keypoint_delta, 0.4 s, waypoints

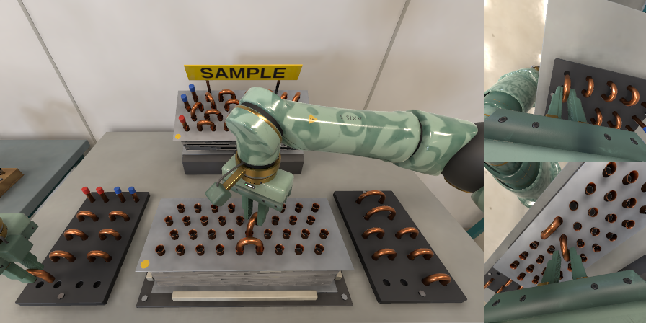R 25 360 258, 1 100 0, -87 1 50, 19. L -416 445 185, 0 100 1, -1 -1 100, 12. Base. Head 0 41. Camera 526, 0 65 76, 100 0 0

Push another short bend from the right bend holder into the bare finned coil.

R537464495498500495501501500 L515438503501500489501499512
